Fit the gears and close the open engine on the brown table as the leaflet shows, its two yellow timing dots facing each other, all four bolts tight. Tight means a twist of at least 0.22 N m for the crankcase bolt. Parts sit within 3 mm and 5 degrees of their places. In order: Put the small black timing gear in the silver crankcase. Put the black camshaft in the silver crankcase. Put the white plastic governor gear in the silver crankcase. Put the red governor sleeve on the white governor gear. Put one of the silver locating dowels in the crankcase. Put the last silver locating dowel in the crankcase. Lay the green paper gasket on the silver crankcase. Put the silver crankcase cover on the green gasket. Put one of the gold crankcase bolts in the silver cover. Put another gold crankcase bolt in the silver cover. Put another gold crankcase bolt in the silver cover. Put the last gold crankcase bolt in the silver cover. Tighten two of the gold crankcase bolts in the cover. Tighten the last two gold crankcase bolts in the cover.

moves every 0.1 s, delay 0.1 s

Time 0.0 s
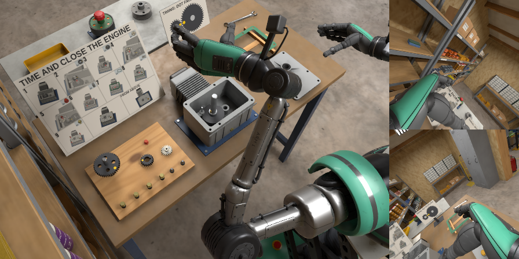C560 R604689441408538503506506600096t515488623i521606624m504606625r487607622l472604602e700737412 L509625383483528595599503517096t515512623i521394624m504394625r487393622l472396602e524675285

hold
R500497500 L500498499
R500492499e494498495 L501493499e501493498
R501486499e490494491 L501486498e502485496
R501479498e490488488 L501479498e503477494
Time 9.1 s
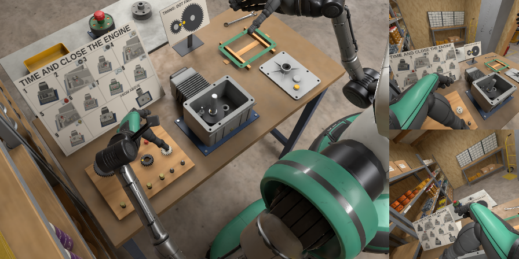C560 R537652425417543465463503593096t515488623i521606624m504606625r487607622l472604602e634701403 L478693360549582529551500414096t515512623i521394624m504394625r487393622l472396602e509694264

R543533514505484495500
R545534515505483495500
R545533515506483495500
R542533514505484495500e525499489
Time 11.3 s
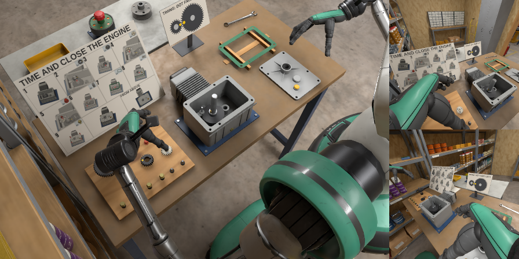C560 R596699444470571436409500542096t515488623i521606624m504606625r487607622l472604602e669697397 L478693360549582529551500414096t515512623i522395624m504394625r487409623l472402605e509694264

Lr503524452l505539452
Lr501504474l502512465
Ll500499484
Lr500500498
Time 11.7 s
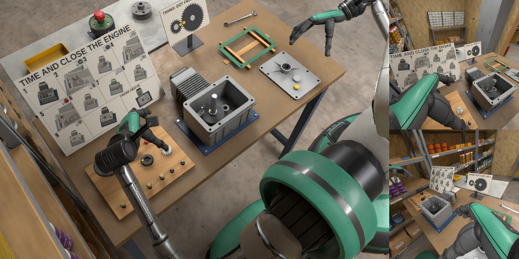C560 R596699444470571436409500542096t515488623i521606624m504606625r487607622l472604602e669697397 L478693360549582529551500414096t515512623i524395624m506394625r490460567l479462564e509694264

L500501500500499500500t500495501i500509501m500506500l500499497
L500503500499497501500t500489501i500514501m500511500
L499507500499493502500t500489501i500513500m500512500
L497512501498489504500t500487500i500511500m500512500
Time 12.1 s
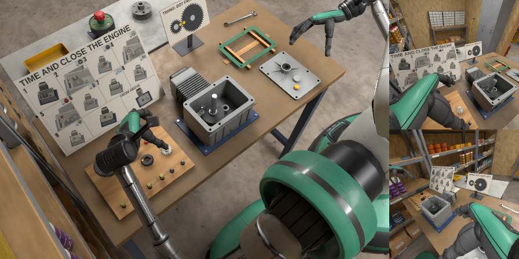C560 R596699444470571436409500542096t515488623i521606624m504606625r487607622l472604602e669697397 L477694360548583530553500415085t515504624i524407626m506402625r490460566l478461560e510695263

L497515501496487505500t500488500i500505500m500512500
L497516502496485505500t500489500i500505500m500510500
L496517502496484505500t500495500i500505500m500505500
L496519502495484505500t500497500i500502500
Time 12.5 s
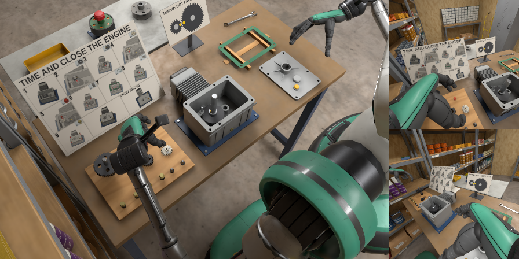C560 R596699444470571436409500542096t515488623i521606624m504606625r487607622l472604602e669697397 L476699361538586533566500425062t515491624i524414625m506415625r490460566l478461560e513696261

L496519502494483505500t500486499i499507500m500506499r500499498l501500498
L496519502494483505500t500498500i500502500m500502500r500500499l501500500
L496519502494483505500t500502500i500500499
L496519502494483504500i500498500r500500501
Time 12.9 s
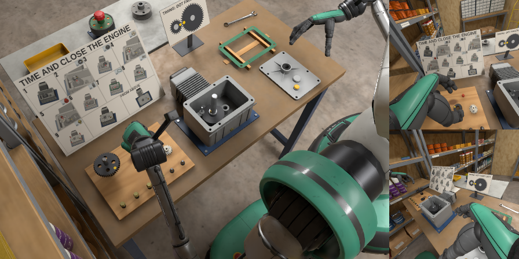C560 R596699444470571436409500542096t515488623i521606624m504606625r487607622l472604602e669697397 L474707362525591534582499442046t515482624i523420625m506420625r490460565l479461559e517698261

L496519503494483504500t500503500
L496518503494484504500
L496518503494484503500
L495518503493484502500
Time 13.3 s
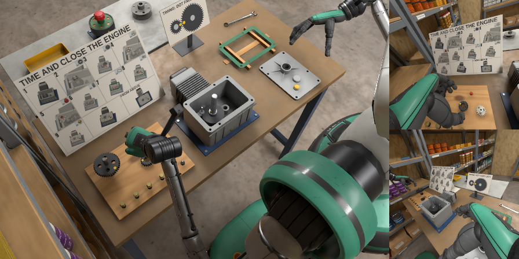C560 R596699444470571436409500542096t515488623i521606624m504606625r487607622l472604602e669697397 L471716362511595530594500466054t515488624i523418625m506419625r490460566l479461560e519702266

L495519503493483502500
L495519503493483502500
L495519503493483501500
L495519504492483501500
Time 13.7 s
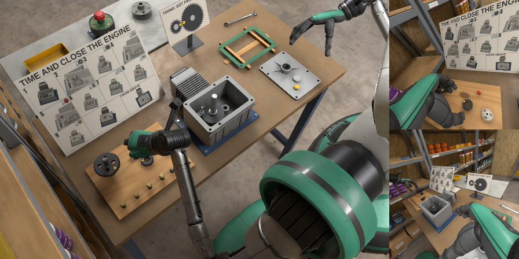C560 R596699444470571436409500542096t515488623i521606624m504606625r487607622l472604602e669697397 L469723363504597523599500486054t515488624i523418625m506419625r490460566l479461560e520704272

L495520504492483501500
L495520504492483500500
L495519503493483499500
L495518503493484499500
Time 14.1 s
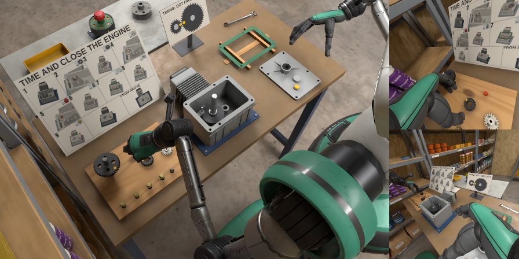C560 R596699444470571436409500542096t515488623i521606624m504606625r487607622l472604602e669697397 L467731364499599513599500510054t515488624i523418625m506419625r490460566l479461560e521707282

L495517503493485499500
L494516503494485499500
L496514503495488499500
L497510502496491499500
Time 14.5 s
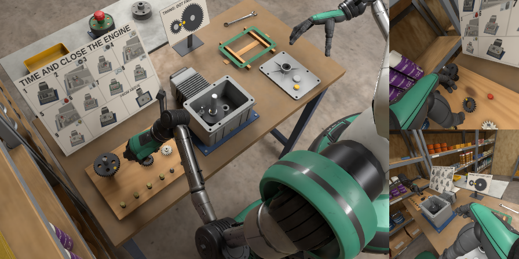C560 R596699444470571436409500542096t515488623i521606624m504606625r487607622l472604602e669697397 L464739365499600504595500532054t515488624i523418625m506419625r490460566l479461560e521707293

L498505500
L499502500499498500500
hold
hold
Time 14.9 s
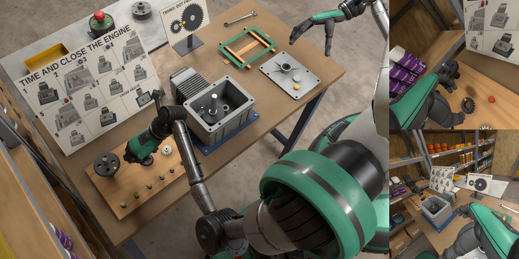C560 R596699444470571436409500542096t515488623i521606624m504606625r487607622l472604602e669697397 L464742365500600500592500540054t515488624i523418625m506419625r490460566l479461560e521707298

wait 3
L500500499
L500501499
hold
hold
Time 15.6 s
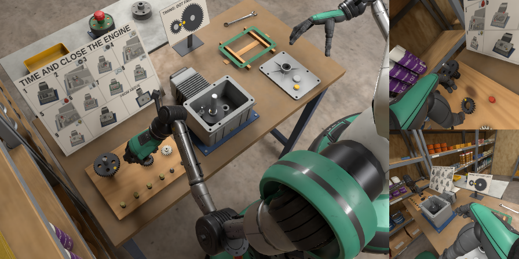C560 R596699444470571436409500542096t515488623i521606624m504606625r487607622l472604602e669697397 L464742365500600500592500540054t515488624i523418625m506419625r490460566l479461560e521707298

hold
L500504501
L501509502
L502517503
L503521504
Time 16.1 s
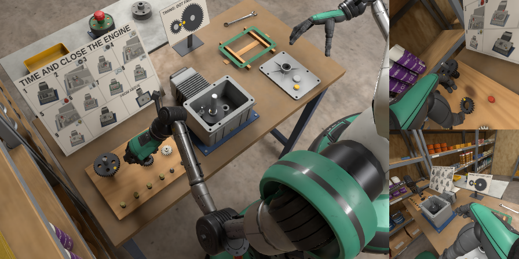C560 R596699444470571436409500542096t515488623i521606624m504606625r487607622l472604602e669697397 L464744366500600500592500540054t515488624i523418625m506419625r490460566l479461560e522707298

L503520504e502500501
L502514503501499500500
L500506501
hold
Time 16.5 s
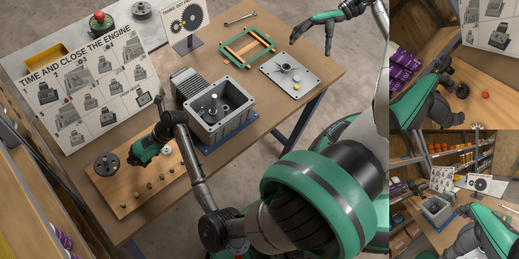C560 R596699444470571436409500542096t515488623i521606624m504606625r487607622l472604602e669697397 L465751367500600500591500541054t515488624i523418625m506419625r490460566l479461560e523707299

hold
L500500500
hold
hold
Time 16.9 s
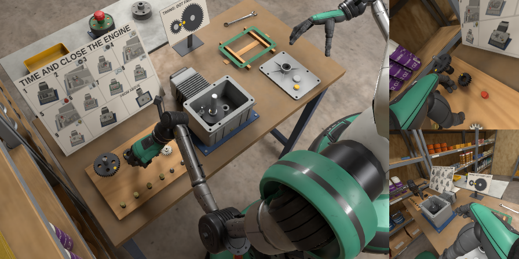C560 R596699444470571436409500542096t515488623i521606624m504606625r487607622l472604602e669697397 L465752367500600500591500541054t515488624i523418625m506419625r490460566l479461560e523708299

L500498500
L500495500
L500490500
L500487499
L500484499
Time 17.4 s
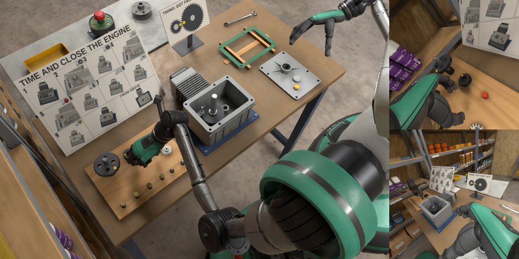C560 R596699444470571436409500542096t515488623i521606624m504606625r487607622l472604602e669697397 L465750367500600500591500540054t515488624i523418625m506419625r490460566l479461560e523707299

L500482500
L500485500
L500490500
hold
